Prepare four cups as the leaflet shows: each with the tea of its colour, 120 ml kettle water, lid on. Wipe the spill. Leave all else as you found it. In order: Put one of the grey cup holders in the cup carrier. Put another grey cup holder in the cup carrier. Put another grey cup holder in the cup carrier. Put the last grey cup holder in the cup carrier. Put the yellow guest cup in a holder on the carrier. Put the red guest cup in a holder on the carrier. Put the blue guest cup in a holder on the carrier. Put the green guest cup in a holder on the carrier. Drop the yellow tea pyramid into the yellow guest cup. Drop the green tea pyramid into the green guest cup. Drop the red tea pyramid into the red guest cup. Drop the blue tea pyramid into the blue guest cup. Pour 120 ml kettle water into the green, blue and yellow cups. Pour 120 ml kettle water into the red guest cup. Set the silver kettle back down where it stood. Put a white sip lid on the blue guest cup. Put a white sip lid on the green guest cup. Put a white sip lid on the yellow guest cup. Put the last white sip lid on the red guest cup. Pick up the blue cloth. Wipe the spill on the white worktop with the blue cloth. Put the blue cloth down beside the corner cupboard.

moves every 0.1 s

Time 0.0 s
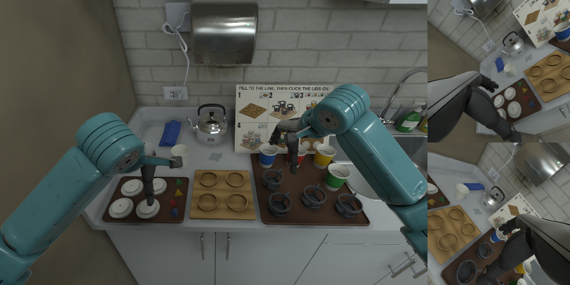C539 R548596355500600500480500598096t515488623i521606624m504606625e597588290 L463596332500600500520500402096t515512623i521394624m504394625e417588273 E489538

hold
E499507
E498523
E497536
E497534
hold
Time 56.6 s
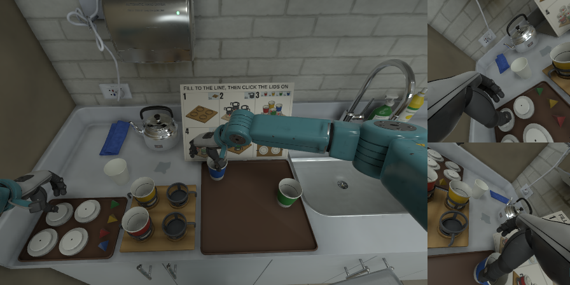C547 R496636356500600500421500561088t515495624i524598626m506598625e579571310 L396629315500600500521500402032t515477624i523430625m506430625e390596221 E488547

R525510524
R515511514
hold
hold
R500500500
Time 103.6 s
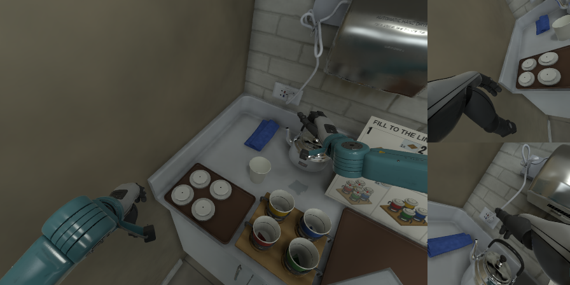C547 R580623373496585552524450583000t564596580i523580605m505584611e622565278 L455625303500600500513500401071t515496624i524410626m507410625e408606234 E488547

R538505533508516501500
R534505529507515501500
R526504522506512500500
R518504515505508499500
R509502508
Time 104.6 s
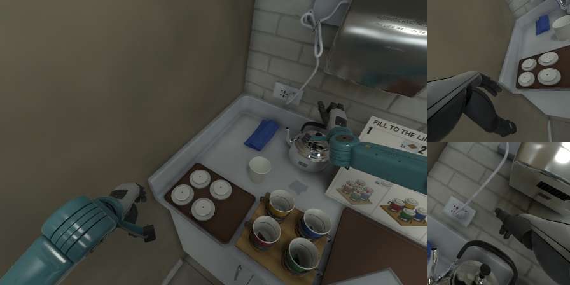C547 R598626387509578562544441568000t564596580i523580605m505584611e615574283 L455625303500600500513500401071t515496624i524410626m507410625e408606234 E488547

R501512499
R501516499
R501517499e494506503
R500518500
R500517500
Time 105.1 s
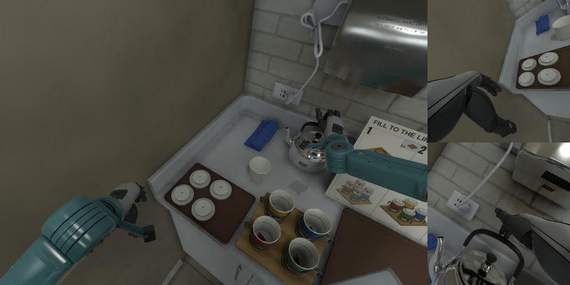C547 R598633387509578562544441568000t564596580i523580605m505584611e612577283 L455625303500600500513500401071t515496624i524410626m507410625e408606234 E488547

R499517499
R500514500
R500509500
hold
hold
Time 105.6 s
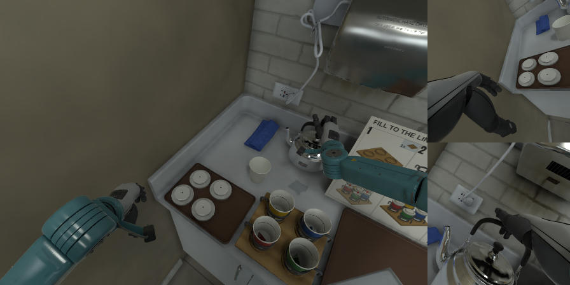C547 R598639387509578562544441568000t564596580i523580605m505584611e610580284 L455625303500600500513500401071t515496624i524410626m507410625e408606234 E488547

R500500500i500492496m500491496
Ri499487493m500485492
Ri499488492m500486492
Ri499489491m500488491
Ri500490491m500489490
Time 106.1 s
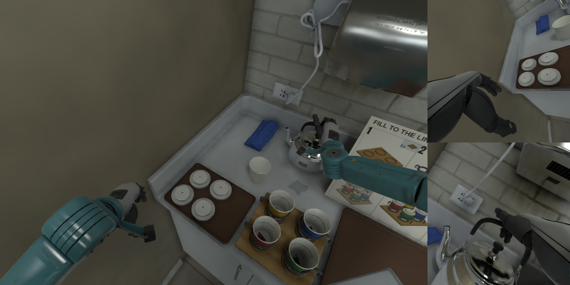C547 R598639387509578562544441568000t564596580i522566596m505568601e610580284 L455625303500600500513500401071t515496624i524410626m507410625e408606234 E488547

Ri500491490m500491489
Ri500493490m501492489
Ri500494490m501494489
Ri500494490m500493488
Ri500501502m500493488
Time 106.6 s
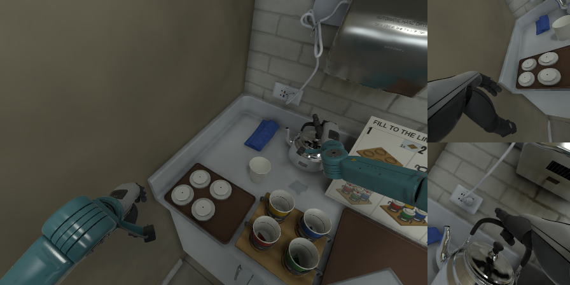C547 R598639387509578562544441568000t564596580i522554580m505555583e610580284 L455625303500600500513500401071t515496624i524410626m507410625e408606234 E488547

Rm500494488
Ri500500499m500501500
Rt499501500i500499498m500500499
Rt498501500i500499497m500500499
Ri500499497m500500497
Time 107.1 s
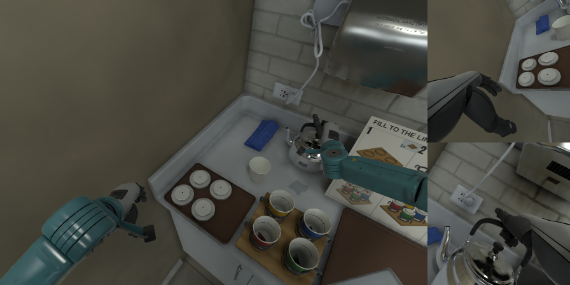C547 R598639387509578562544441568000t564596580i522554581m505551575e610580284 L455625303500600500513500401071t515496624i524410626m507410625e408606234 E488547

Rt499500500i500498496m500500497
Rt499500500i500498496m500500497
Rt498501499i500499496m500500496
Rt497501499i500499496m500500496
Rt497502499i500499496m500500496
